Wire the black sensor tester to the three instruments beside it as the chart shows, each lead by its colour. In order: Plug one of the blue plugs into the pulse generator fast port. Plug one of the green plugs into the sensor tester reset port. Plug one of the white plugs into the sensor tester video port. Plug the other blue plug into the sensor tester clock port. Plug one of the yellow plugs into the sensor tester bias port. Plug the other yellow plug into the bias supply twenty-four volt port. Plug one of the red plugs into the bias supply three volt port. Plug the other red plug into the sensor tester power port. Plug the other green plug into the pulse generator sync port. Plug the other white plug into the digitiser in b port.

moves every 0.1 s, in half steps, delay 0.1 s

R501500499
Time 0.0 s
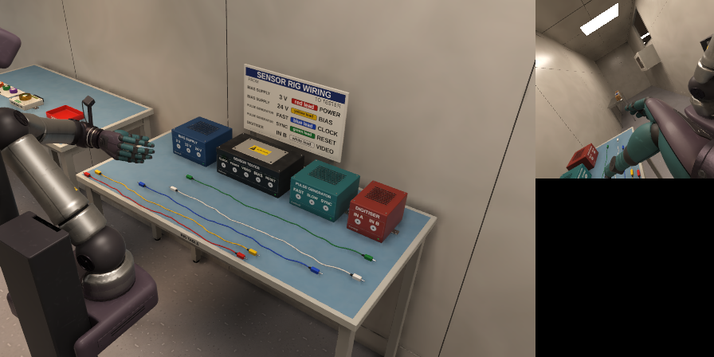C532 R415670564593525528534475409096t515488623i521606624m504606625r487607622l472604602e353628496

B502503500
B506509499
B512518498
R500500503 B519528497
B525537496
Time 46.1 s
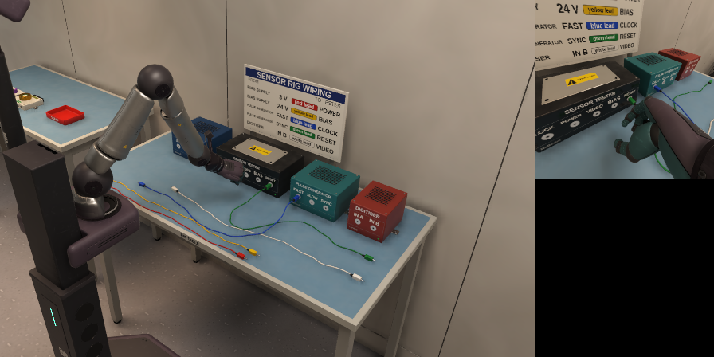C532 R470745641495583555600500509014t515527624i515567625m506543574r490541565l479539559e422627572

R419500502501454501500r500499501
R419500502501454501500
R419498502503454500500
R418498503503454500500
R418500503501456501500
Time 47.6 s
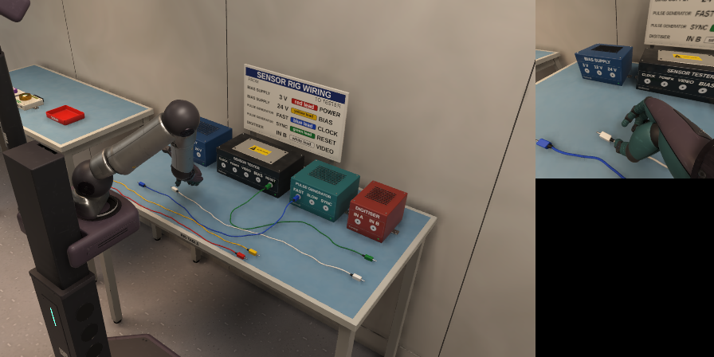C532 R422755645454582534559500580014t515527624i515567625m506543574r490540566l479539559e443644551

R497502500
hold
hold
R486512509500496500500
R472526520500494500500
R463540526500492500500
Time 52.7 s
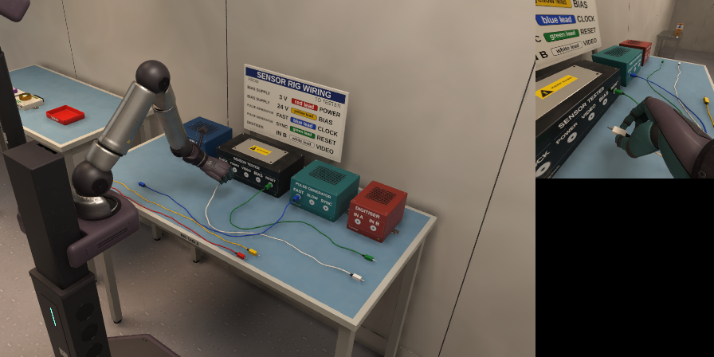C532 R468749647526582550588500453002t516535624i516559625m507545564r490542556l478541551e417630591

R543536545497516500500
R534526545500508500500
R524512532500504500500
hold
R504500504
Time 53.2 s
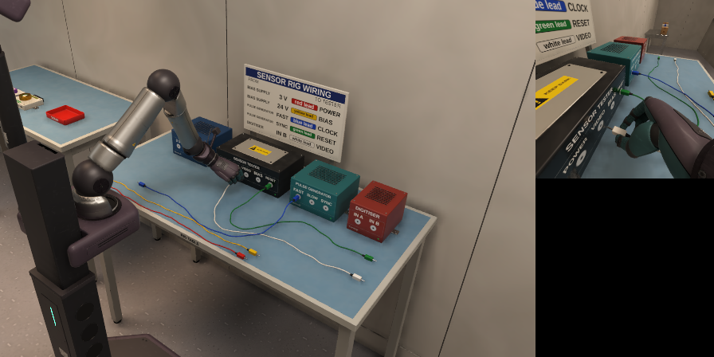C532 R476756656531583546583500444002t516535624i516559625m507545564r490542556l478541551e422640600

hold
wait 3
R503498503500494500500
R507498507500490500500
R509498508501490499500
R509498508
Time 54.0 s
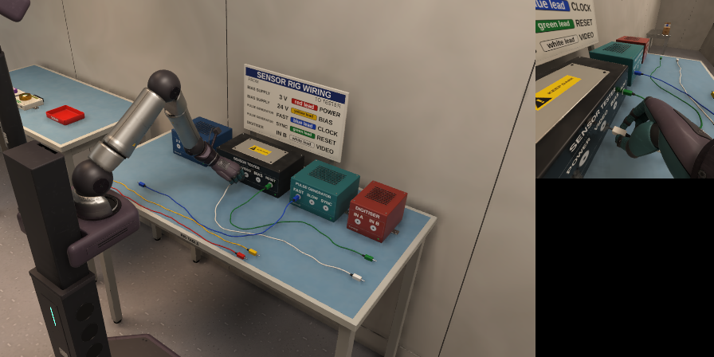C532 R477756657530583546584500446002t516535624i516559625m507545564r490542556l478541551e422641600

R506500508
R507498507
R504498504
hold
hold
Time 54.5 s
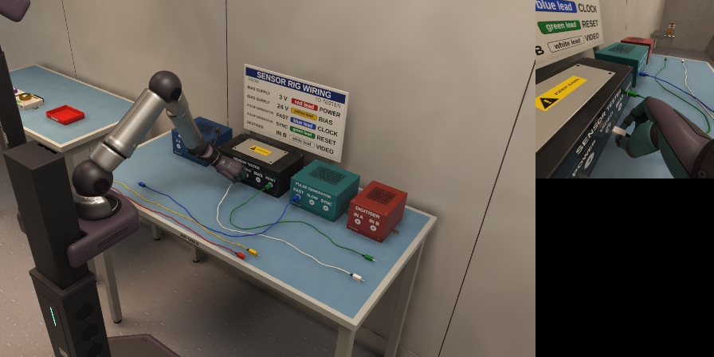C532 R478756659529583548585500448002t516535624i516559625m507545564r490542556l478541551e423641600

R500498503500498500500t501508498i501492497
R501500507500494500500t502513496i502487495
R503500511500492500500t502516495i503485494
R504500513500492500500
R506498514500494500500t502519493i503481493m500500499
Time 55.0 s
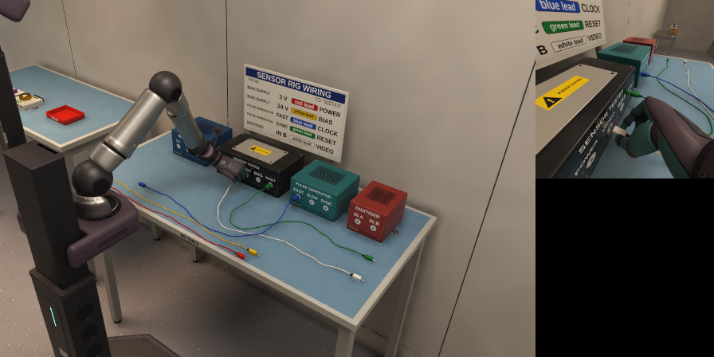C532 R479756660528583548586500450002t516535624i516558625m507545564r490542556l478541551e423642600

R504498516t503522491i504477490
R503498517t503525489i505474488
R503498520t504528487i506471485
R504498521t505531485i507467482
R503498523t505532484i507466481r500501499
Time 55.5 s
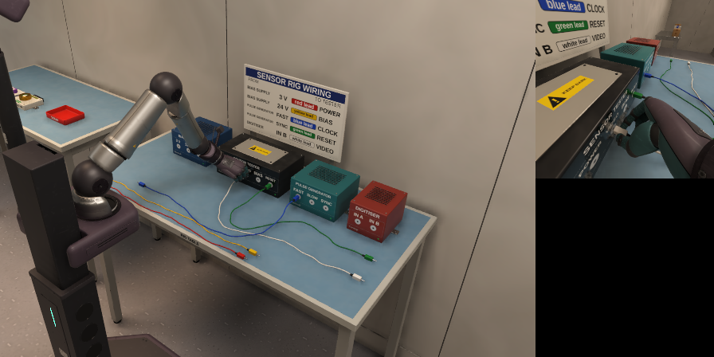C532 R480756661527583548588499452000t515537623i516559625m507545563r490542556l478541551e424643601

hold
R500498520
Rt505532483
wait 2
R499498513
R499498507503496500500
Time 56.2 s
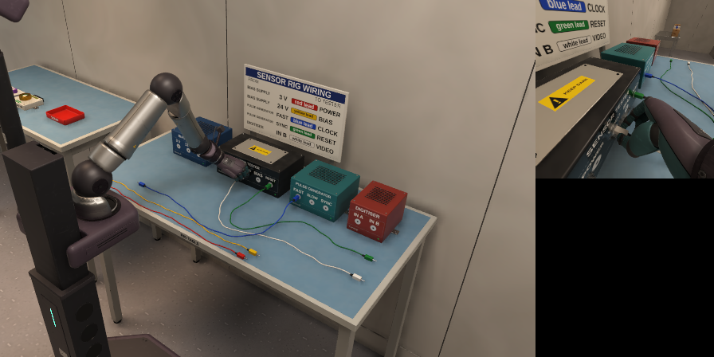C532 R480756662527584548587499451000t514538623i516559625m507545563r490543556l478541551e424643601

R497498500
R497498497
R497498497
hold
hold
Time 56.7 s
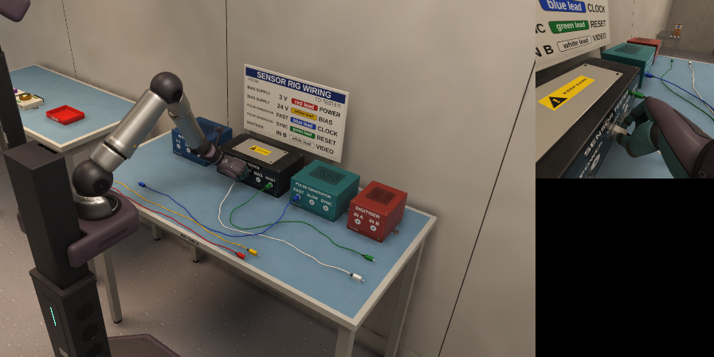C532 R480756662527583549588500452000t516537623i516559625m507545563r490543556l478541551e424642601

Rt502525488i505473487
R499498501t501509497i502490497
Rt500499500i500501500
R497494500t500497500i499503500
R489478492500498500500t500495500i499505500
R477458480500494500500t500491500i500507499m500498503r500498504l500499502e487464468
R455444469500482500500i500506500m500499503r500499503l501498505e474444452
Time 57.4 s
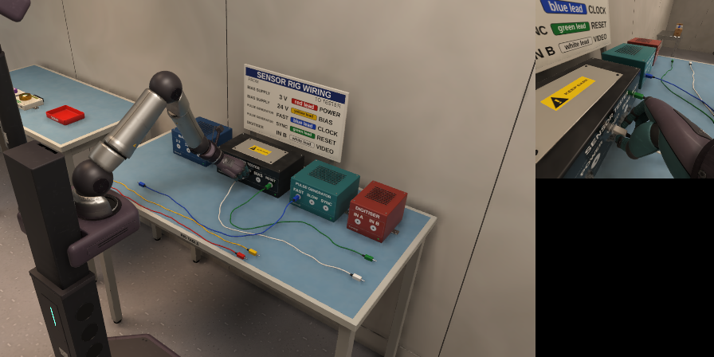C532 R479754661526583549588500453007t516533623i515564626m507545563r490543556l478541551e423641600

R435444467500470500500t500495501i500503500m500499507r500498507l500499504
R421458472500460500500i500500501m499500506r500500504
R416474479500456500500i500498500m499500506r500500504l500500502
R416490485501454501500m500500505r500500502
R416496491500454503500m500500502r500500502
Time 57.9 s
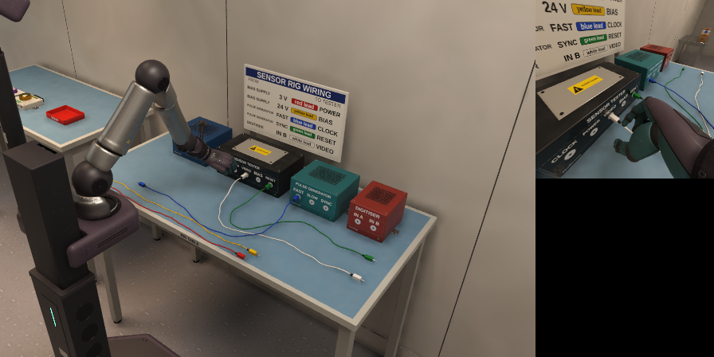C532 R464745656514583554597499476014t515526624i515568626m506544571r490541563l478540556e417630589

R419498491500454503500m500500502l500500502
R419498494500454500500r500500502
R421500492500454500500r500499501
R419500494500454500500r500499501l501500501
R419498494501454501500
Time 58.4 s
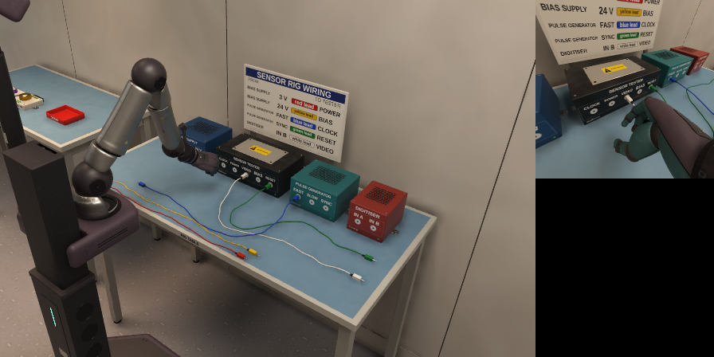C532 R446745655494583555599500510014t515526624i515567625m506543574r490541566l478540559e416626582

R418498495501454501500
R419498494501454501500l500499501
R418500495501454501500
R418500495501454501500
R418498495501454501500
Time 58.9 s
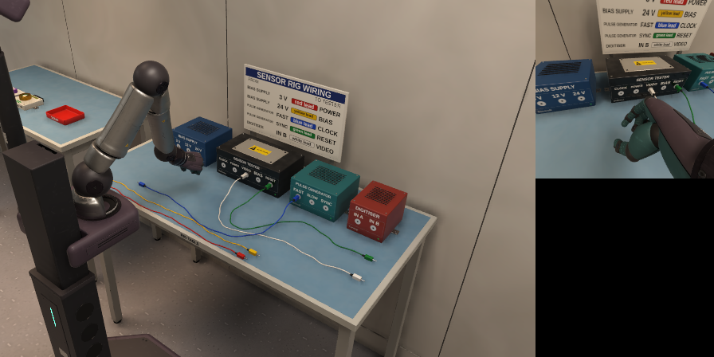C532 R427745654476583550590500543014t515526624i515567625m506543574r490540566l478539560e419625574

R418500495501454501500
R418502495503454500500
R417506496501454501500
R415510498501454501500
R415516501500456500500
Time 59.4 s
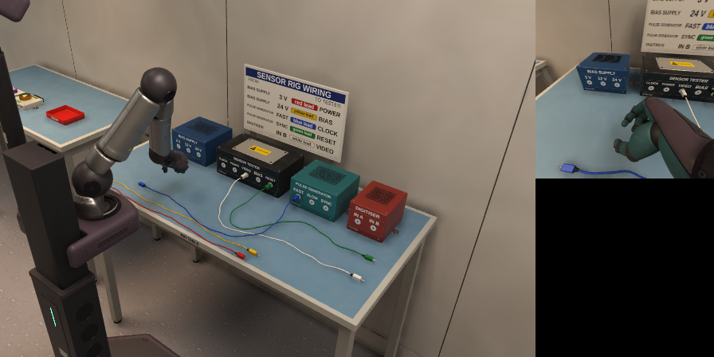C532 R411745653461583541572500569014t515526624i515567625m506543574r490540566l478539560e425628570

R415522501500458500500
R422532502500462500500
R432540503501470501500
R451544505501480501500
R466540503
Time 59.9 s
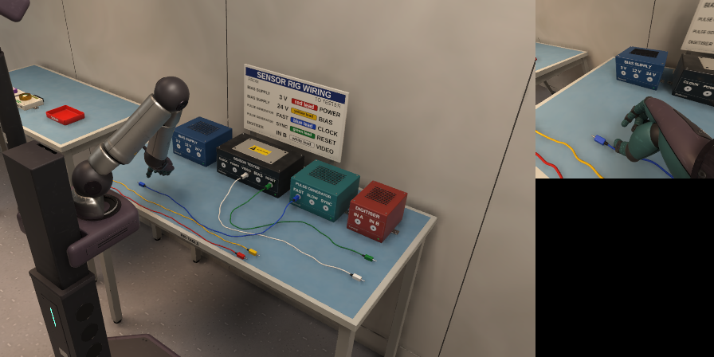C532 R392752654450582527547500588014t515526624i515567625m506543574r490540566l478539560e433636574

R482526502500496500500e519530524
R493512499500498500500e510516510
R499502499e506506500
hold
hold
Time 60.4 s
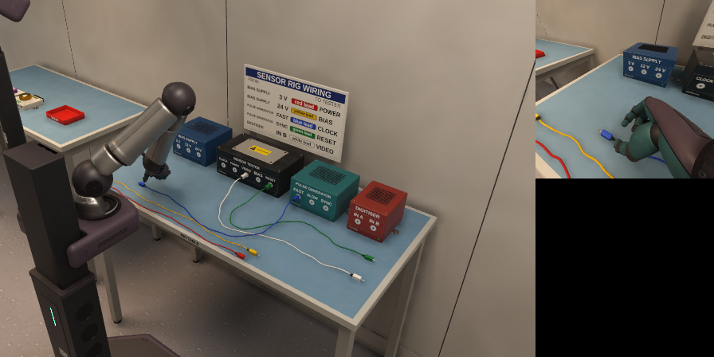C532 R388756654449582525544500590014t515526624i515567625m506543574r490540566l478539560e437642579

R483512506
R468524513
R459538519
R463544517
R473542510
R482534504
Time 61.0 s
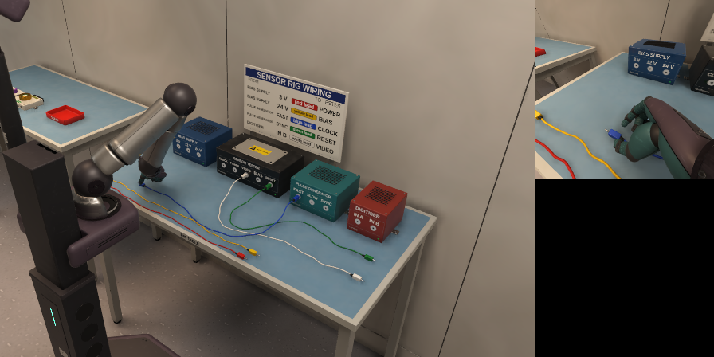C532 R383762657449582525544500590014t515526624i515567625m506543574r490540566l478539560e436647589

R493520501
R497508500
hold
Rt499500500
hold
Rt499505500i500495500
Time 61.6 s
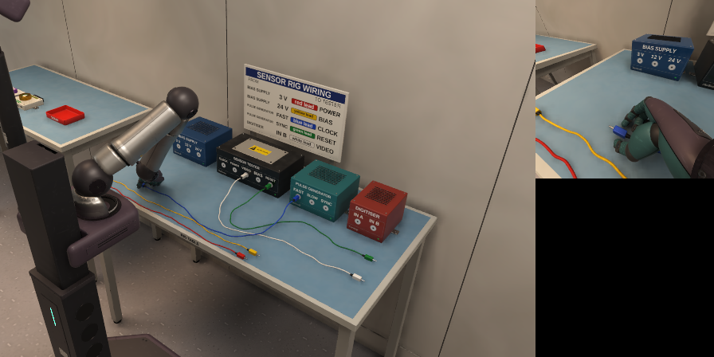C532 R381767658449582525544500590014t516526624i515567625m506543574r490540566l478539560e436652594

hold
Rt500505500i500495500
Rt499505500i500495500
Rt499505500i500495500
Rt499505500i500494500
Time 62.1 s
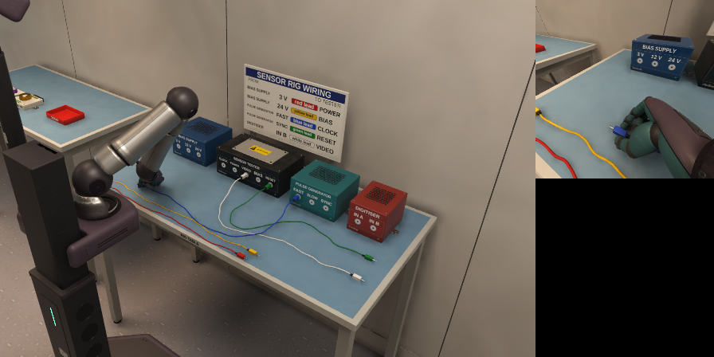C532 R381767658449582525544500590005t516532625i515561626m506543574r490540566l478539560e436652594

hold
Rt500507498i501493498l501500499
Rt500513495i502487495m500500497r500500497l501500497
Rt501516494i503485494
R500496497t500510497i501491497m500500497r500500497l501500497
